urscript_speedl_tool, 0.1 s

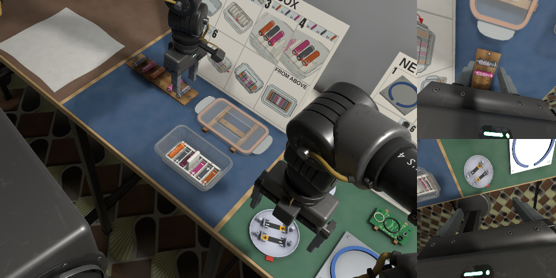R 187 644 299, 0 100 0, 77 0 -64, 110. L 4 776 748, 0 100 0, -63 0 -77, 52. Camera 825, 7 81 59, 100 -9 0

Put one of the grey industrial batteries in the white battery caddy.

speedl(in_tool([0.000, 0.000, 0.000, 0.00, 0.00, 0.00]), a=5) # right
rq_move(0) # right
speedl(in_tool([0.005, 0.002, 0.056, 0.00, 0.00, 0.00]), a=5) # left
rq_move(116) # left
